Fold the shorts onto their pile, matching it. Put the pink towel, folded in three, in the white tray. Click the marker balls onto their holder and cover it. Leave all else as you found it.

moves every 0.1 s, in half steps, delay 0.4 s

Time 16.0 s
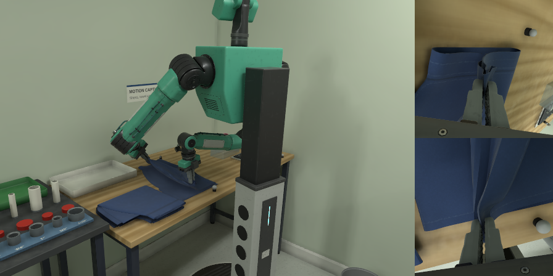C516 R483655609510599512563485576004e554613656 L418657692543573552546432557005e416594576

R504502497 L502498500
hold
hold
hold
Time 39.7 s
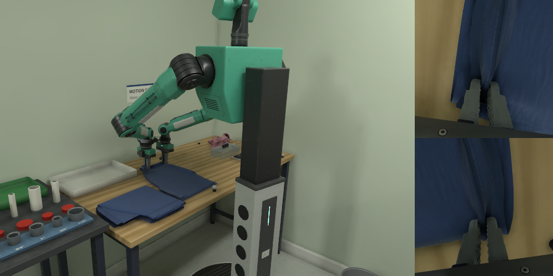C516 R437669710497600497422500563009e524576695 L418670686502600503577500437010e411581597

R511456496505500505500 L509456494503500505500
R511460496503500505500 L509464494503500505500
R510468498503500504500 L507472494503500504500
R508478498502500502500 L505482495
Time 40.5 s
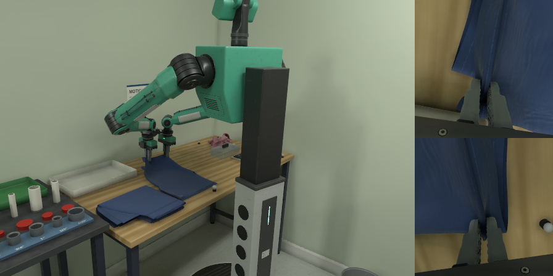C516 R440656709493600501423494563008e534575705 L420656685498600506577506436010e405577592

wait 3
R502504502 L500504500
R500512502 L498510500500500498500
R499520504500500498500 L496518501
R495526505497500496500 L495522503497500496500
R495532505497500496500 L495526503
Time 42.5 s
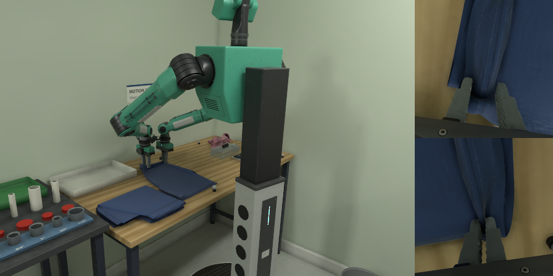C516 R437668711498600497423500564006e523576695 L417667686503600502577499437030e410580597

L487492515497500496500
L494496509
hold
hold
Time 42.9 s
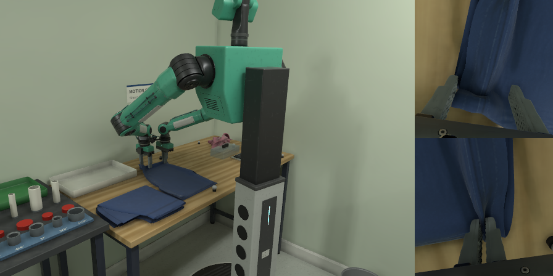C516 R437668711498600498423500564006e523576695 L415666688503600502577498437072e410579599

L502496500500500500500
hold
L502498500
hold
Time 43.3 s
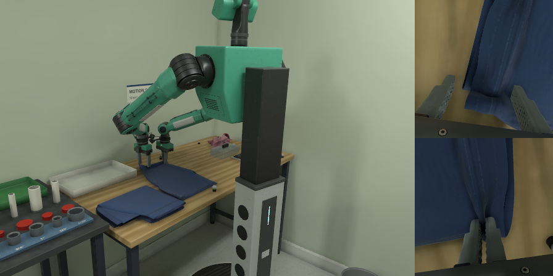C516 R437668711498600497423500564006e523576695 L413666690505600500577496437072e411579602

hold
hold
L500498498
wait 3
L502506500
L502520498498500500500
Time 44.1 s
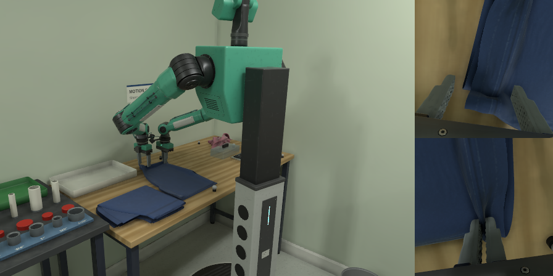C516 R437668711498600497423500564006e523576695 L413666690505600500577496437072e411579602

L501528496496500501500
L501524496
L499516496498500500500
L501510496
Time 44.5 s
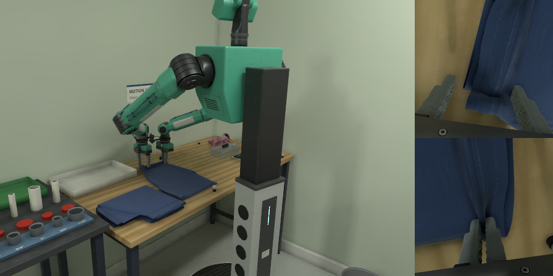C516 R437668711498600497423500564006e523576695 L412667690505600500577496437072e412579602

L502508498
hold
L502506498
hold
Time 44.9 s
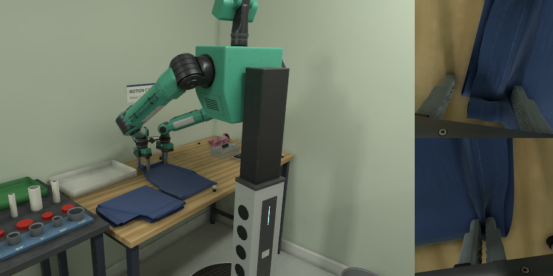C516 R437668711498600497423500564006e523576695 L412671690505600498577495437072e414580604

hold
L502504498
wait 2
L503504495500500500494
L505504495
L507504493500500498489
L507504493
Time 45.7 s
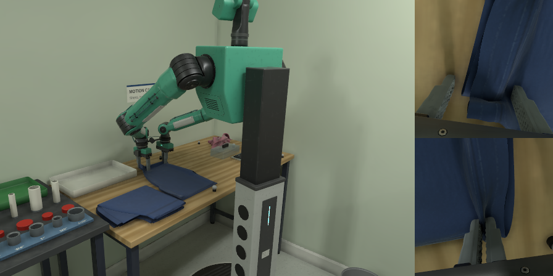C516 R437668711498600498423500564006e523576695 L412671690505600498577495437072e414580604

L507506493500500500493
L509506492498500500500
L509504492498500500494
L509504492
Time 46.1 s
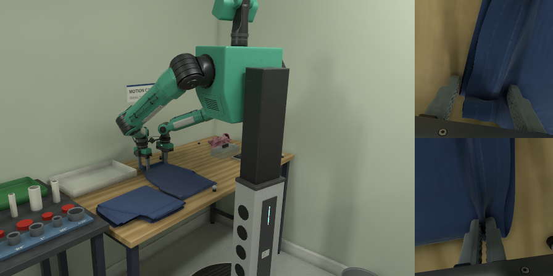C516 R437668711498600498423500564006e523576695 L413671689506600498577494437061e414581604

L507504493500500500494
L507506493
L507506493500500500494
L509504492
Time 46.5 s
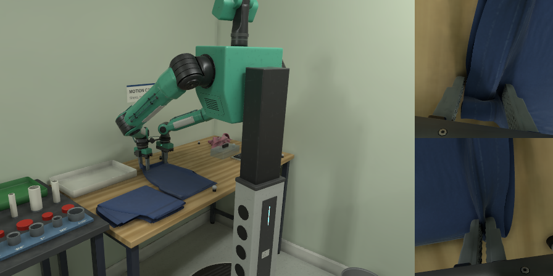C516 R437668711498600498423500564006e523576695 L413671688506600497577493437048e414581603

L507504493498500500494
L507504493
L505506493500500500493
L507504493
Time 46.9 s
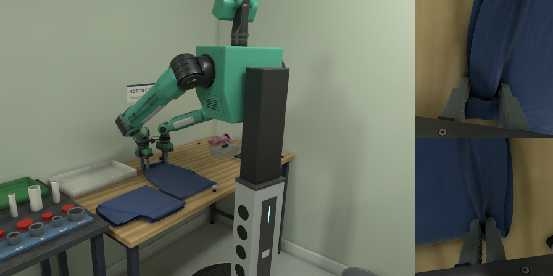C516 R437668711498600498423500564006e523576695 L415671688507600497577493437036e414581602

L505506493500500500493
L507504493
L505506493500500500493
L507504493
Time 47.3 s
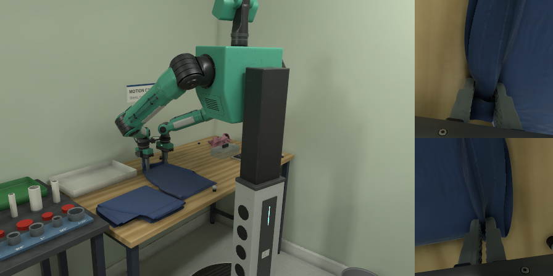C516 R437668711498600498423500564006e523576695 L416671687507600496577492437024e414581602

L507504493498500500494
L507506493
L507506493498500498494
L509504492500500498494
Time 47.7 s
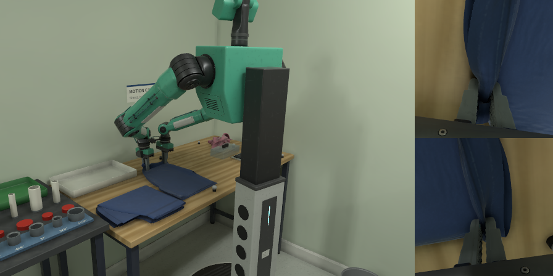C516 R437668711498600498423500564006e523576695 L417671686508600496577492437014e413581601

L507504493500500500495
L505506493498500500495
L503506495498500500495
hold
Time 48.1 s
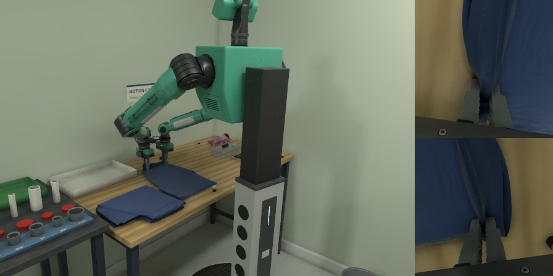C516 R437668711498600498423500564006e523576695 L417671685508600496577491437011e413582600

hold
hold
R505492497 L503494495502500502500
R507484496 L503482493505500505500
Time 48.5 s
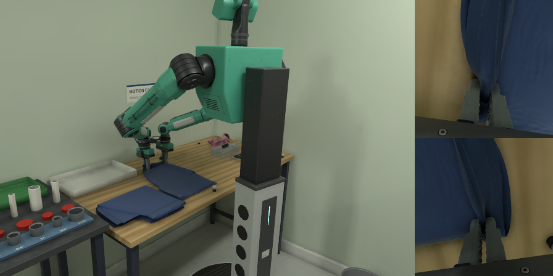C516 R437668711498600498423500564006e523576695 L418671685509600496577490437011e413582600

R509472494 L503466495507500507500
R509462492502500502500 L505452497508500509500
R511454492505500505500e528488535 L507444496508502511500
R511450492506500507500e533486540 L509442494508502511500
R511446494506500507500e532486536 L509442494508500511500
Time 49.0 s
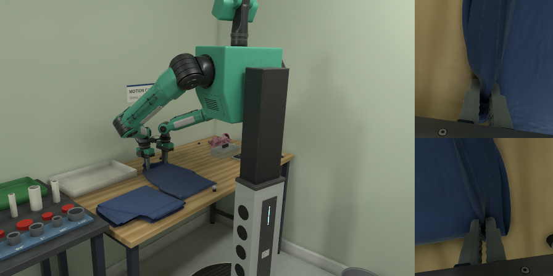C516 R437667711498600498423500564006e525576696 L418670685507600498577493437010e412582598

R511444492506500507500 L511442494508500511500
R513442491506500509500 L513440491508500511500
R513444491506500509500 L512442489508500509500
R513444491506500507500 L514442491506500507500
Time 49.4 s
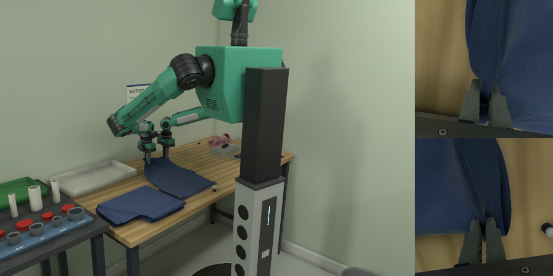C516 R439658709494600501423495564006e532575704 L419659684500600504577502436010e407579592

R514444489506500507500 L514442491506500507500
R516444489507500507500 L514444489506500509500
R516444489507500507500 L514444487506500509500
R514448489506500507500 L516448489506500507500
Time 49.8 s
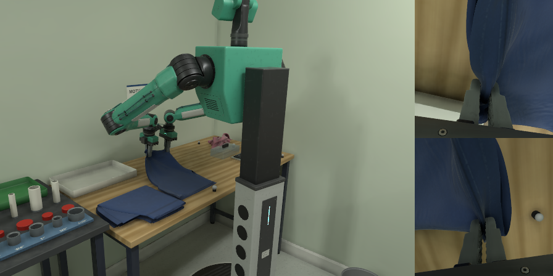C516 R441646708488599505423487563006e540572711 L421647682493599510577512437010e402575587

R513454491505498505500 L514456491505500505500
R511466494503500504500 L511466492503500504500
R507476494503500504500 L507476494503500504500e494488501
R505488497 L505488497
